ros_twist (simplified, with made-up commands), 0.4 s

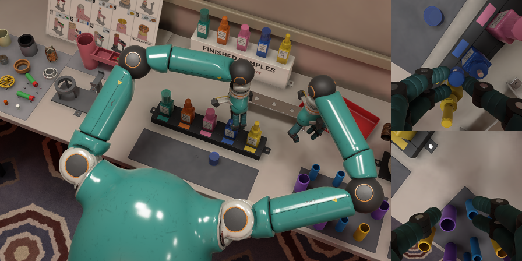R 457 -331 179, -1 1 -100, 68 -73 -1, 35, tips 0 -26 146, 12 25 147, -12 25 147. L 453 -114 152, -1 -1 -100, 85 52 -2, 12, tips 0 15 145, 12 -15 147, -12 -13 146. Base. Camera -477 -301 1520, 52 18 -84, 35 -94 2

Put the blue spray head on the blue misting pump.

right_twist: {linear: {x: 0.000, y: 0.000, z: 0.000}, angular: {x: 0.00, y: 0.00, z: 0.00}}
right_gripper: {position: 0.034}
right_thumb: {thumb_x: 0.000, thumb_y: 0.000, thumb_z: 0.000}
right_index: {index_x: 0.000, index_y: 0.000, index_z: 0.000}
right_middle: {middle_x: 0.000, middle_y: 0.000, middle_z: 0.000}
left_twist: {linear: {x: 0.082, y: 0.028, z: -0.005}, angular: {x: -0.01, y: 0.01, z: 1.46}}
left_gripper: {position: 0.000}
left_thumb: {thumb_x: 0.000, thumb_y: 0.000, thumb_z: 0.000}
left_index: {index_x: 0.000, index_y: 0.000, index_z: 0.000}
left_middle: {middle_x: 0.000, middle_y: 0.000, middle_z: 0.000}
cmd_vel: {linear: {x: 0.000, y: 0.000}, angular: {z: 0.000}}
